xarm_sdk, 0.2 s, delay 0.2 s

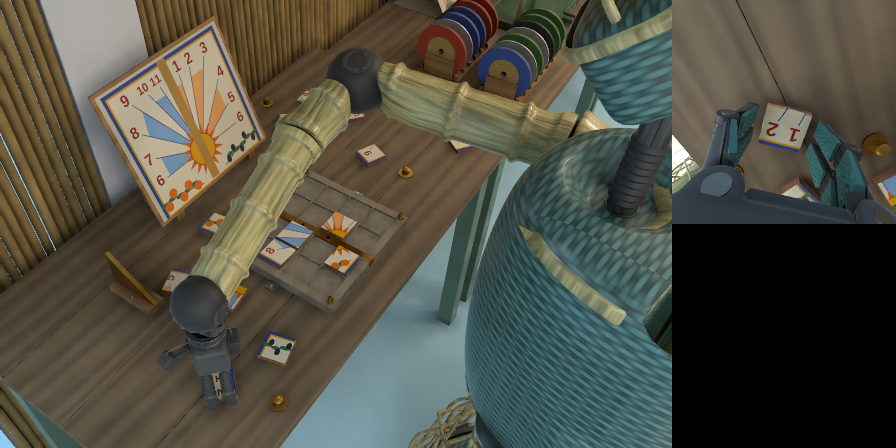R 455 406 29, 0 0 -100, 85 -53 0, 72. Base. Camera -109 682 1095, 47 -48 -74, -71 -71 0
arm.set_servo_cartesian([455.1, 405.7, 28.8, 179.9, 0.1, 57.9])
arm.set_gripper_position(546)
base.move(0.0, 0.0, 0.0)

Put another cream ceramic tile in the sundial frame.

arm.set_servo_cartesian([455.4, 406.6, 19.6, 180.0, 0.3, 58.3])
arm.set_gripper_position(462)
base.move(0.1, 0.0, 0.0)
